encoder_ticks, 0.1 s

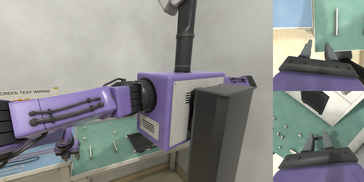R joints 84 109 64 105 92 47 -64, 354 -529 62, 35 21 -91, 57 -82 3, 30. L joints 80 108 65 128 56 43 -6, 362 400 75, 40 -16 -90, -37 -93 0, 44. Torso joints 819. Base. Camera -275 425 538, 82 -53 -21, -54 -84 1
3000,3291,2780,3241,3090,2585,1321,30,2958,3276,2791,3509,2688,2532,1974,44,819,0,0,2048

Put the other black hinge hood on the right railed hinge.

2999,3304,2788,3280,3095,2630,1191,25,2958,3276,2791,3509,2688,2532,1974,44,819,0,0,2048
